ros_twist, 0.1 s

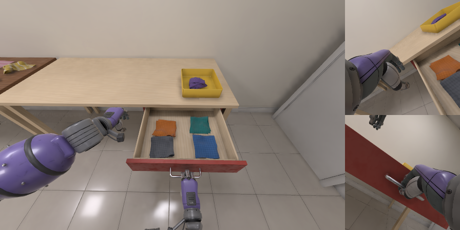R 321 -54 699, 71 1 -71, 71 1 71, 0, tips 14 47 122, 21 53 124, 5 51 123, -12 49 121. L 494 217 877, 31 0 -95, -95 0 -31, 40, tips 15 -19 125, 21 -75 125, 4 -74 126, -12 -75 122. Base. Head 0 48. Camera 172 0 1291, 67 0 -74, 0 -100 0

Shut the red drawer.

right_twist: {linear: {x: 0.019, y: 0.000, z: 0.001}, angular: {x: 0.00, y: 0.00, z: 0.00}}
right_gripper: {position: 0.000}
right_thumb: {thumb_x: 0.000, thumb_y: 0.000, thumb_z: 0.000}
right_index: {index_x: 0.000, index_y: 0.000, index_z: 0.000}
right_middle: {middle_x: 0.000, middle_y: 0.000, middle_z: 0.000}
right_ring: {ring_x: 0.000, ring_y: 0.000, ring_z: 0.000}
left_twist: {linear: {x: 0.000, y: 0.000, z: 0.000}, angular: {x: 0.00, y: 0.00, z: 0.00}}
left_gripper: {position: 0.040}
left_thumb: {thumb_x: 0.000, thumb_y: 0.000, thumb_z: 0.000}
left_index: {index_x: 0.000, index_y: 0.000, index_z: 0.000}
left_middle: {middle_x: 0.000, middle_y: 0.000, middle_z: 0.000}
left_ring: {ring_x: 0.000, ring_y: 0.000, ring_z: 0.000}
cmd_vel: {linear: {x: 0.000, y: 0.000}, angular: {z: 0.00}}
head: {pan: 0.00, tilt: 0.00}
